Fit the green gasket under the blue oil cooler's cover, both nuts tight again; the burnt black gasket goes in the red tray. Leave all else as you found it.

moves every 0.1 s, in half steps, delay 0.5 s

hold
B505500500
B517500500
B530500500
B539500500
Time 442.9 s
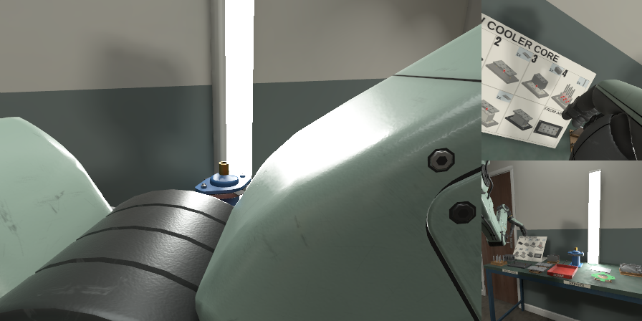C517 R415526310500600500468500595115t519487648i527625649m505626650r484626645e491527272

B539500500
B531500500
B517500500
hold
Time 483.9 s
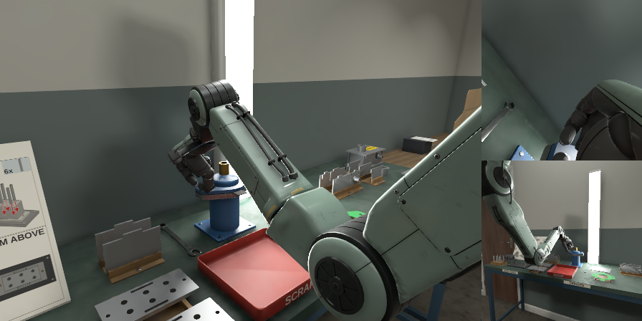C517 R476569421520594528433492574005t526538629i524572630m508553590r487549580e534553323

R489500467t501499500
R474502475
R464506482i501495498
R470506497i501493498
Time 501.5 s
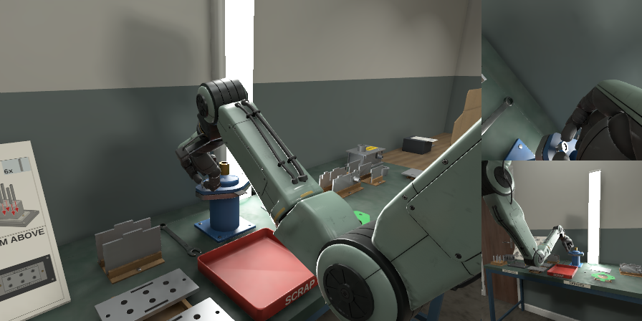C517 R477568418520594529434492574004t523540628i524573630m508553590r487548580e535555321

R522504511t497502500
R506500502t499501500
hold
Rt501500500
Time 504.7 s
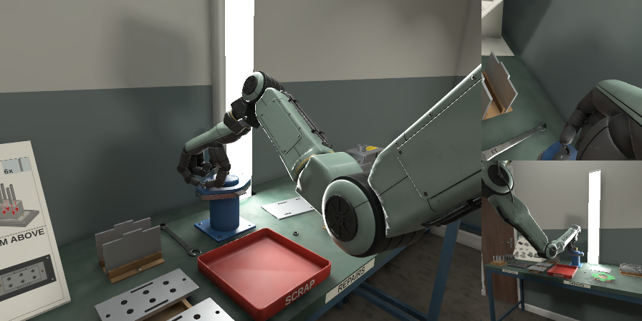C517 R477569420495600502407494535001t522542629i524571631m508553590r487548580e541545339

Rt500505498i500497499m500500496r500500496
Rm500500496r500500497
Rt500506498i501496498m500500496r500500497
R499498502i501495498m500500496r500501497
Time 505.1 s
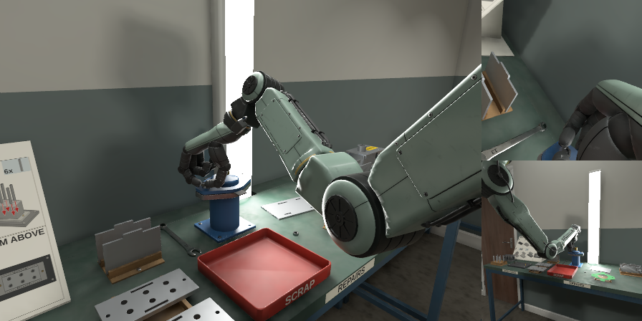C517 R477569420495600502407495535000t523542628i525568629m508553587r487548577e541545339

Rt500507497m500500496r500501497
Ri501495498m500500496r500501497
Rt501508497i501495498r500501497
Rm500501498
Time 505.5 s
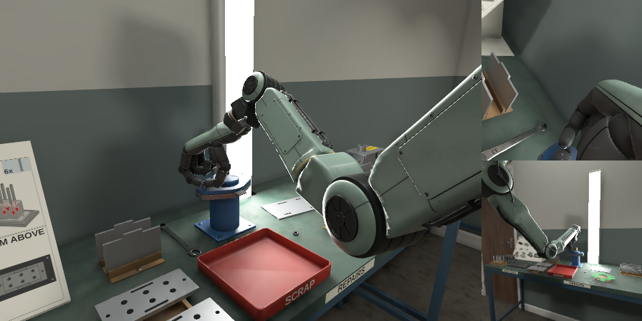C517 R477569420495600502407494535000t523543628i525568630m508552583r487548573e541545339

Rr499502499
hold
R499498502
R499496502
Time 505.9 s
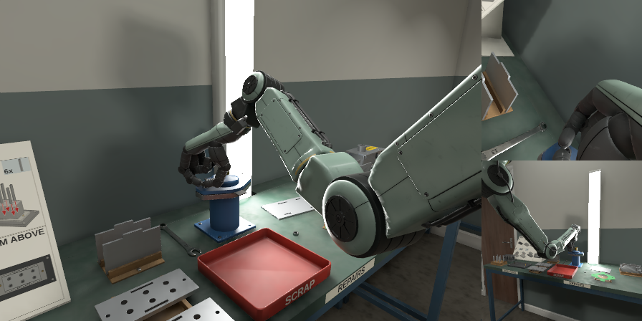C517 R477569420495600502407494535000t523543628i525567630m508553578r487550570e541545339

R499494504
R499492504
R499490502i500494497r500500499
R501484503t499507497
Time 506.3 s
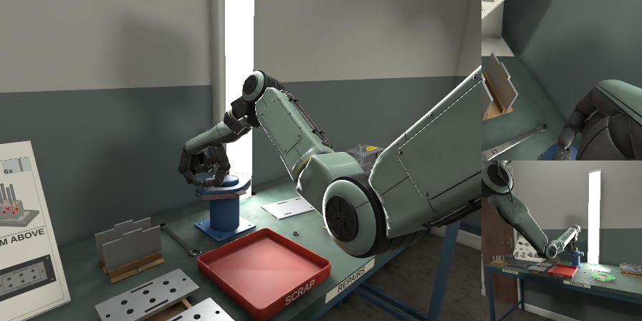C517 R477569420495600502407494535000t523544628i525567630m508554576r486552568e541545339

R511478499500502500500i500497499
R525476493500504500500t500505498m500501499
R537484490498506499500i500496499
R525494493i501496499
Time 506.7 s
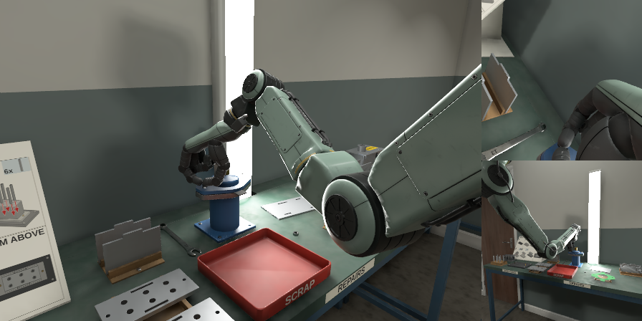C517 R478567420495600502407494536000t524547627i525563628m508554576r486552568e541545340

R507500498500502500500
Rt501505498i501496498
Rt500503499i500498499m500500498r500501499
Rt499500500i499501501m500499500r501500500
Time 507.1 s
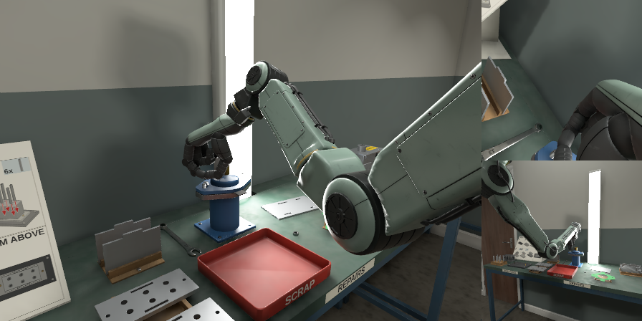C517 R481563420495600502408494538000t523549627i525563628m508554576r486552567e543546340

Rm500499503r500499502
Rt500497500i500503501m500499505r500498504
Rt500491503i499509501m500499508r500499506
Rt500486501i498515501r500500508
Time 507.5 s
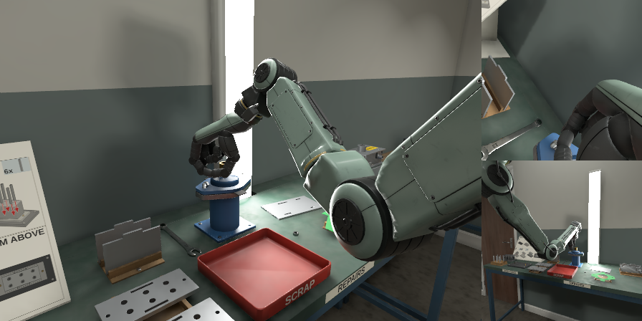C517 R483563419495600502408494539000t523548627i526563629m508555575r486552567e544546339

Rt500487501i498513500m500499509r500499507
Rm500500507r500499506
Rt500497500r500498504
hold
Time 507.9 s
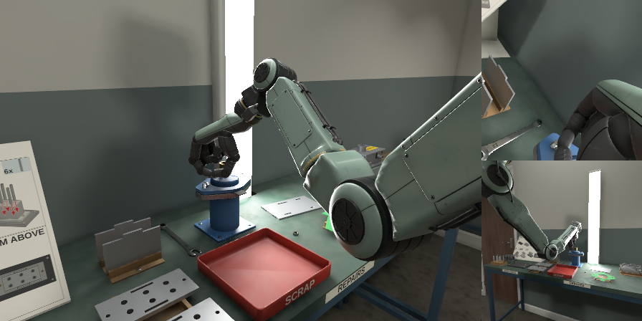C517 R483563419495600502408494539000t522546628i525566630m508553578r486550570e544546339

hold
hold
hold
hold
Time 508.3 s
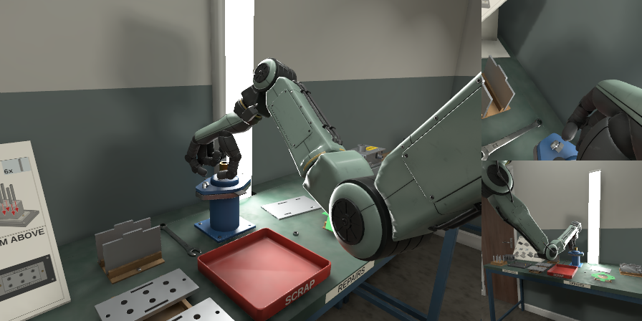C517 R483563419495600502408494539014t522533629i523580630m508552589r486549578e544546339

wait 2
R495502503505504497500t500503499i500498500
R492504506510508495500t500502499i500499500
R488504505513510493500t500503499i500498499m500500499r500500499
R486504506514510494500t500500501i500499500m500500501r501500500
R487504508515510492500t500501500
R487508508515512492500t500501499i500498499m500500499r500500499
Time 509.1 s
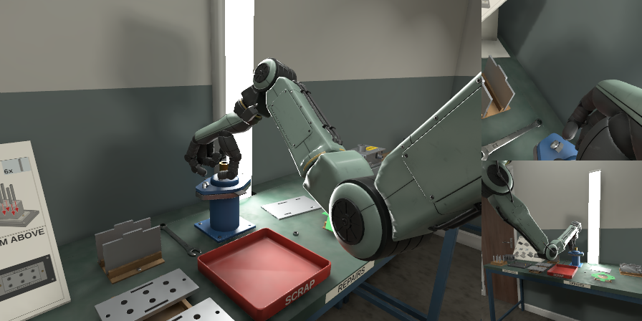C517 R483563420496600505409495541013t522533629i523580630m508552589r486548580e543547339

R489514507513510493500t500500499i500499500m499500500r499500500
R492522504510506495500
R497522503t500502500i500498500m500500499r500500499
R498520499t500500501i500499501m501500500r501500500
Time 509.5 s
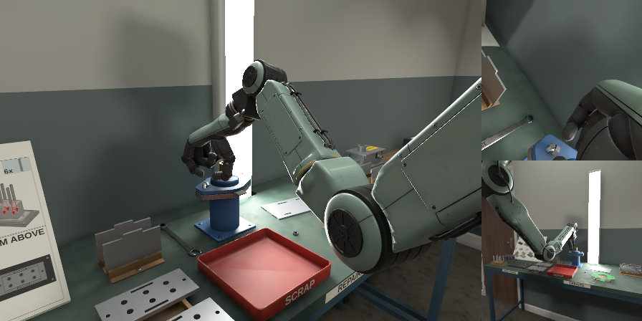C517 R480564421502599514412495547012t522535629i523579630m508552590r487548580e541548335

R500512500i500499500
Rt500503499i500497499m500500499r500500499
Rt500499500i500499500m499500501r500500501
Rt500502499i500498499m499500500r499500500
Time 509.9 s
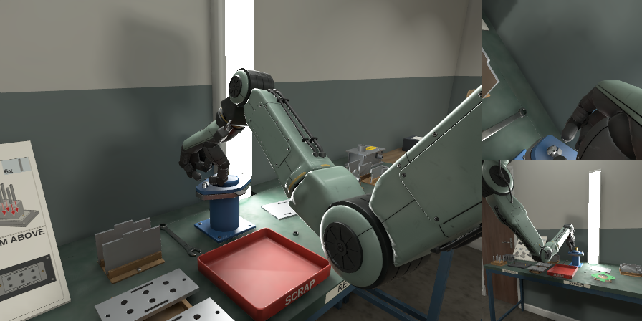C517 R479569423506598521414495551010t522536628i523577630m508552589r486548579e539550331

Rt500503499i500497499m500500497r500500497
Rt500502501i500498501m500500501r500500501
Rt500503501i500496501r500500501
Ri500496501
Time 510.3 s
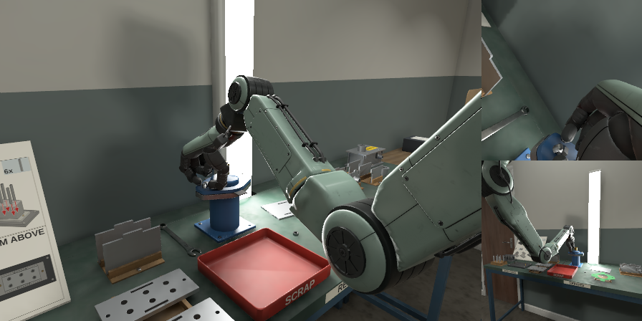C517 R479570423506598521414495551008t522536628i524575630m508552589r487548579e540551331

Rt500503500i501495500
Rt500503500i501495500
Rt500500499i500499499m500501499
Rt500502498i500498498m500500497r500501498
Rt501503498m500500496r500500496
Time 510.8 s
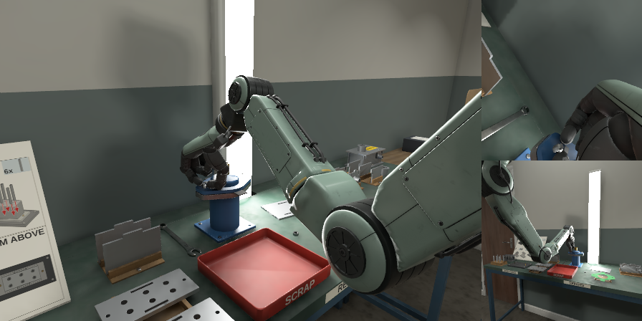C517 R479569423506598521414495551003t522540629i524572631m508552589r487548579e540551331

Rt501504499i501496499m500500496
Rm500500496r500500497
Rm500500496r500501497
Ri500497499
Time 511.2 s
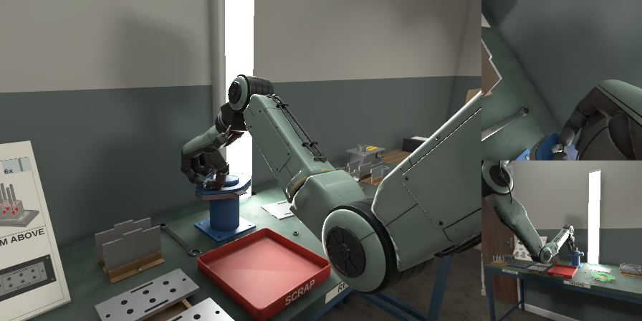C517 R479569423506598521414495551002t522540628i524569630m508553589r486548579e540551331

Rr500501498
hold
hold
hold
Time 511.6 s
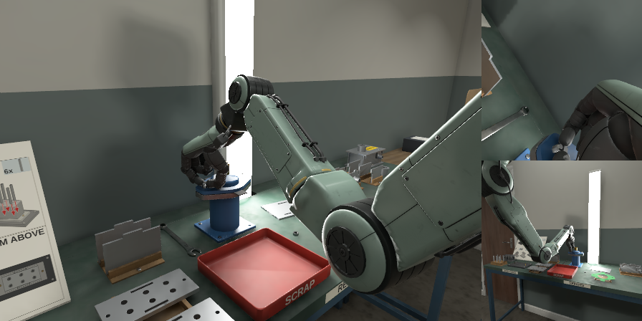C517 R479569423506598521414495551000t522541628i525568630m508552583r486549574e540551331

hold
hold
R500502500
R500498500
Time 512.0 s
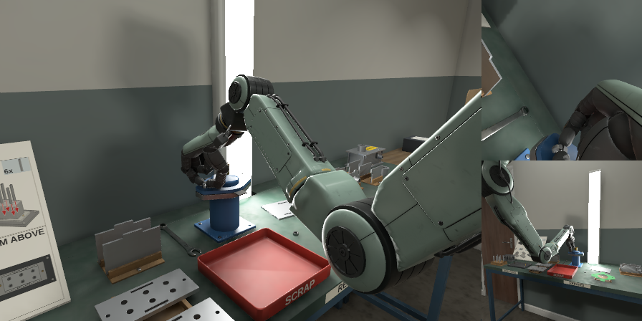C517 R479569423506598521414495551000t522541628i524568630m508552582r486550572e540551331

R500496500
R499494502t501504499i501496498m500501499
R499490502t501505499i501495498m500501498r500500498
R502486501
R502486501t500506497i501494497m500500497r500501497
R500488500
Ri501493497m500501497r500501498
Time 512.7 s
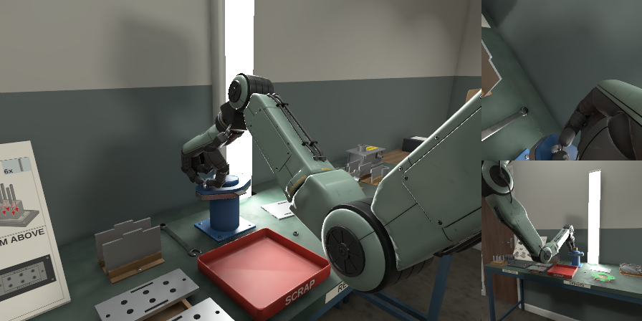C517 R479568423506598521414495551000t523542628i525568631m508553581r486550572e540551331

R500498500
hold
hold
R504482499503504499500
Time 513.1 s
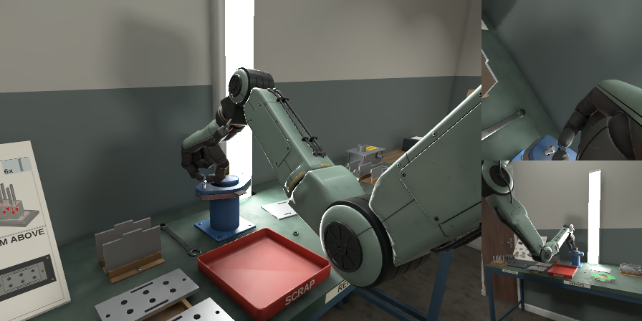C517 R479565423506598521414495551000t523542628i525568631m508553578r486551569e539550332

R512462495505506497500
R537454490506508494500
R567460485509510490500
R588480481509512490500
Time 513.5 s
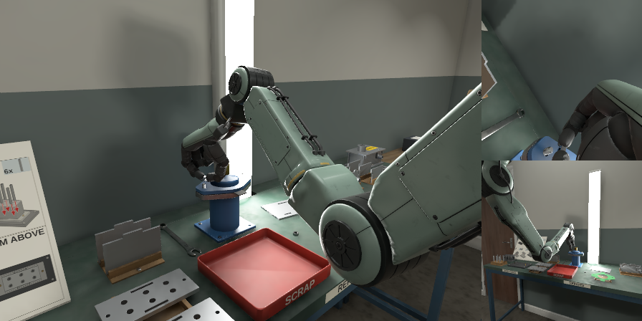C517 R479565423506598521414495551000t523542629i524568631m508554577r486551568e539550332

R599500479509512492500
R599522479509510490500
R596538480507510490500
R590552480507512490500
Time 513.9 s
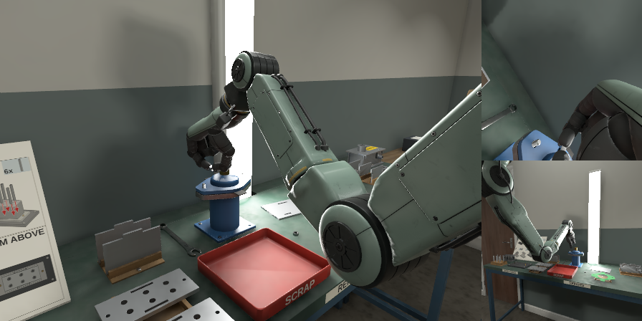C517 R487557421512596526417495556000t523542629i524568631m508554577r486551568e540551331

R583562482509512490500
R581568483509510490500
R577570482509510492500
R577572482509512490500
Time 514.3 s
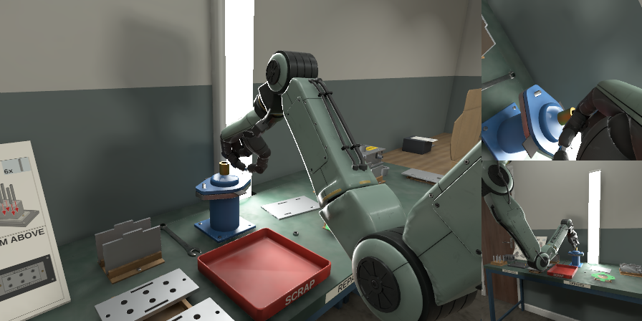C517 R512561417521593531423496563000t523542629i524568631m508554577r486551568e550559321

R576572484509512490500
R572570485509510492500
R566568485509508492500
R548564488506506494500
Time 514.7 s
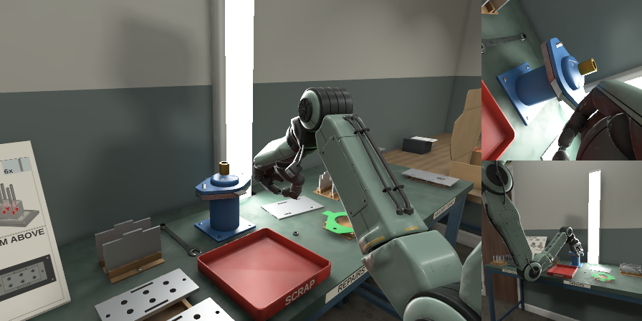C517 R528574413528589535427496568000t523542629i524568631m508554577r486551568e559566305

R527556494503504497500
R511540497
R503526499
R500514500501500498500
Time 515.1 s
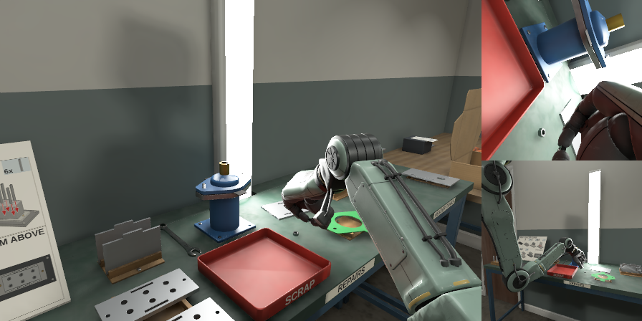C517 R545592409536585539433495574000t523542629i524568631m508554577r486551568e564569289

hold
R498500499t500505498i501494496m500500499r500501499
Rt500503499i501496497
Rt500502500i500497498m500500501r500500501
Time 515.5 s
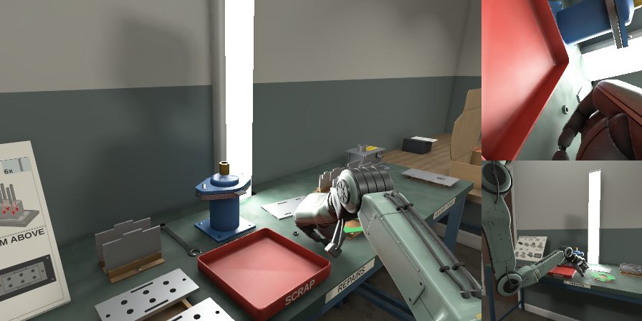C517 R548599409538584539433495575000t523542629i524568631m508554577r486551568e566569285

Rt500501500i500499500m500500501r500499501
Rt500500499i500500501
Rt500499499i500501500
Rt500499500i500501500
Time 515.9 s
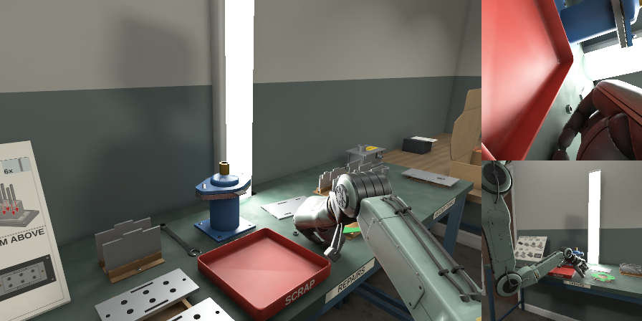C517 R548600409538584539433496575000t523542629i524568631m508554576r486552568e566569285

Rt500498500i500502499
Rt500497500i499504500
Rt500493501i499508500m500499503r500499503
Ri499507500m500498508r500499506
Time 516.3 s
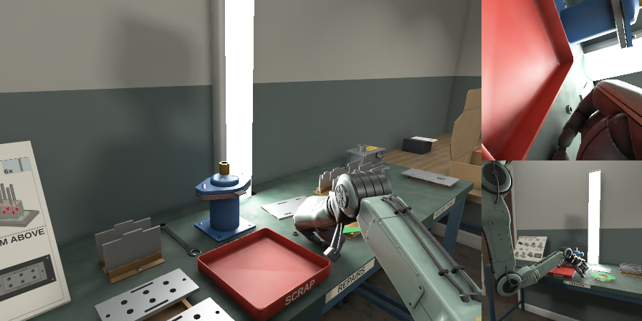C517 R548600409538584539433496574001t522541628i524568632m508554577r486551569e566569284

Rt500497500m500498509r500499506
Rm500500507r500499506
Rt500501500m500500505r500499505
R500498500t500501500r500499504
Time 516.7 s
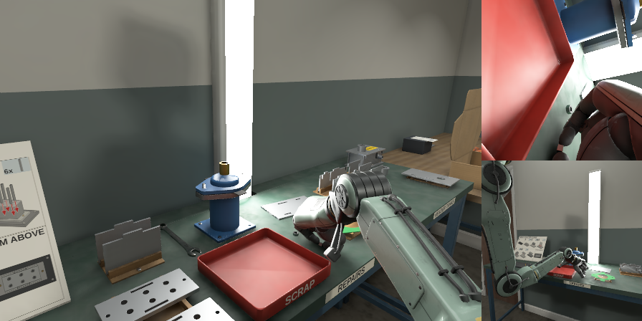C517 R548600409538584539433496574007t522537628i524573631m508554578r486551569e566569285

R500486500499500502500m500500502
R500474500497500503500
R502470501493500508500
R503472503487500515500
